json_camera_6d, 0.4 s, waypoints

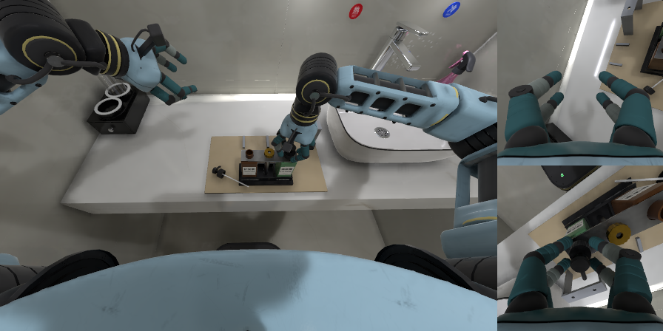R 122 -41 487, 0 50 86, -87 -42 25, 22, tips 19 -18 131, 19 20 131, -19 22 131, -19 -22 131. L -160 -209 395, 43 -22 87, 32 94 8, 51, tips 19 34 131, 19 -34 131, -19 -34 131, -19 34 131. Camera 564, 0 -50 -86
{"right": {"position": [0.122, -0.041, 0.487], "rotation": [-0.492, 0.753, -0.437, -0.871, -0.424, 0.250], "gripper": 0.022, "thumb": [0.019, -0.018, 0.131], "index": [0.019, 0.020, 0.131], "middle": [-0.019, 0.022, 0.131], "ring": [-0.019, -0.022, 0.131]}, "left": {"position": [-0.160, -0.209, 0.395], "rotation": [0.843, -0.244, -0.480, 0.319, 0.945, 0.080], "gripper": 0.051, "thumb": [0.019, 0.034, 0.131], "index": [0.019, -0.034, 0.131], "middle": [-0.019, -0.034, 0.131], "ring": [-0.019, 0.034, 0.131]}}

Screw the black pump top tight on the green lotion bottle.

{"right": {"position": [0.122, -0.041, 0.487], "rotation": [-0.498, 0.751, -0.433, -0.867, -0.426, 0.259], "gripper": 0.007, "thumb": [0.019, -0.010, 0.131], "index": [0.019, 0.012, 0.131], "middle": [-0.019, 0.015, 0.131], "ring": [-0.019, -0.016, 0.131]}, "left": {"position": [-0.160, -0.208, 0.394], "rotation": [0.843, -0.244, -0.480, 0.319, 0.944, 0.080], "gripper": 0.050, "thumb": [0.019, 0.034, 0.131], "index": [0.019, -0.033, 0.131], "middle": [-0.019, -0.033, 0.131], "ring": [-0.019, 0.033, 0.131]}}
